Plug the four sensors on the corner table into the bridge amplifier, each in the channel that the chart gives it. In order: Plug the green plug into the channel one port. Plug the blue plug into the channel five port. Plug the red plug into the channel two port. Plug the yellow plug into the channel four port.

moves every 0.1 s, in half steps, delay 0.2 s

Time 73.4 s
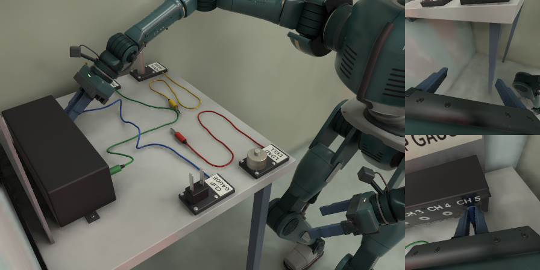C539 R416638436437562453440500580013e502587513 L563672380421557521548537580110e678646347

R495502495
R500502498
R504500501
R504500501
hold
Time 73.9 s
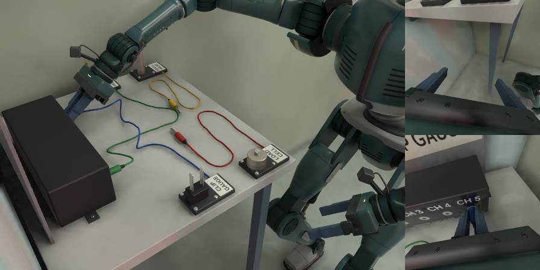C539 R416638436437561453441500580013e502587514 L563672380421557521548536580110e678646347

hold
R500500500500500500500
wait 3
R502500502500500500510
hold
hold
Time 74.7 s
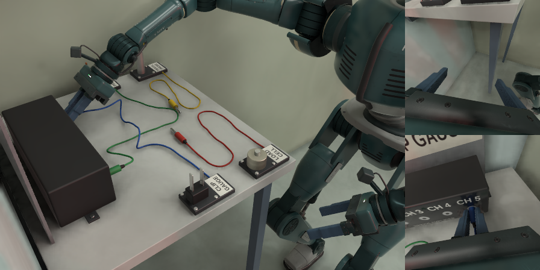C539 R416638436436561453441500580013e502587514 L563672380421557521548536580110e678646347

hold
R502494500500500500515
R509478506
R519462507500498498500
R531450508
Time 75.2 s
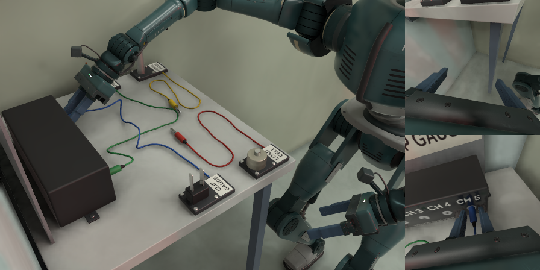C539 R417637436436561453440500580037e502586515 L562672380421557521548536580110e678646347

R540452503501504496500
R545470500503516492500
R550486495504528489500
R559496488504532487500
R568498486504534487500
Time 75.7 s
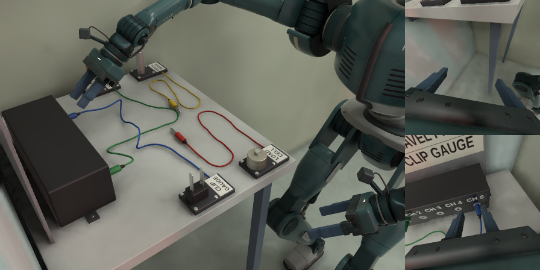C539 R425627437436564456444501583038e505584520 L563672380421557521548536580110e678646347

R572498486504534487500e494474475
R572500486504534487500e493470468
R573504487506534487500
R574508485506534487500
R574510485504534489500
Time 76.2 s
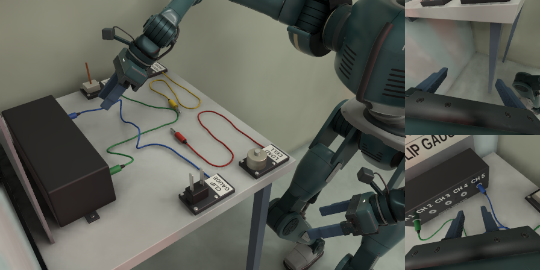C539 R444626434434573481475502597038e504577514 L563672380421557521548537580110e678645347

R574514485503534494500
R574518485504534503500
R574520483503534507500e494478432
R574524485503534509500
R574524485503536509500
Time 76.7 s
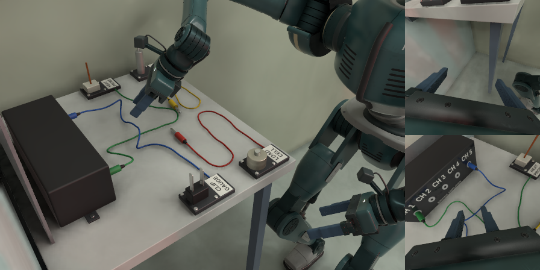C539 R464630430435576504506499600038e501572499 L563672380421558521548536580110e678646347

R576530485503536509500
R574530485501534508500
R572528486501532508500
R561524489503530507500e510504423
R545518490501522504500e513494439
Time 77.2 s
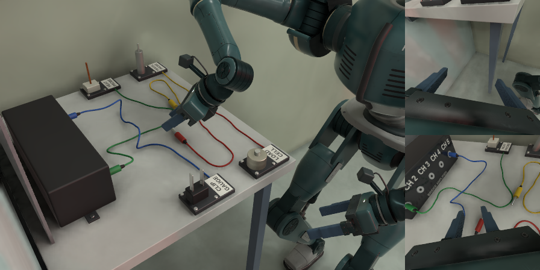C539 R483636426433570527537500593038e501573477 L562672380421557521548536580110e678646347

R530512493502514502500e513488460
Re507492481
hold
hold
hold
